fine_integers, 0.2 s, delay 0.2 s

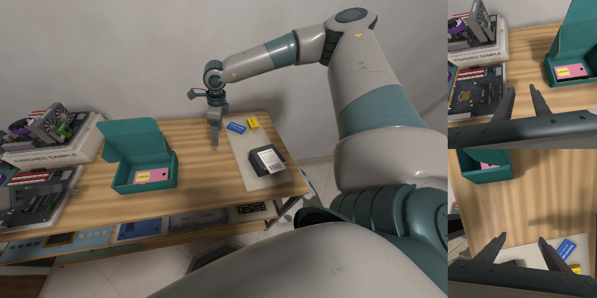R 563 -193 138, 0 1 -100, 85 -52 -1, 88. L 526 390 169, 55 -15 -82, -26 -97 0, 40. Base. Head -24 50. Camera 125 -30 607, 58 -26 -77, -40 -92 0
56278,-19294,13842,-27322,-15343,6,8783,52577,38989,16945,28993,-3850,9113,3989,0,0,0,-4151,8770

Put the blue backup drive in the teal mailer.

63061,-27761,13746,-28959,-12170,-73,8783,52593,38994,16955,28992,-3848,9119,3989,0,-2,-3,-4149,8769
